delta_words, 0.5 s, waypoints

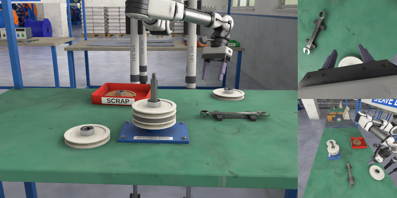R 252 263 1114, -21 91 -35, -67 12 73, 65. Base. Camera 358, 0 30 95, 100 1 0

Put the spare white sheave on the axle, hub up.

R right 81 down 16 away 52 ccw 9 tipleft 9
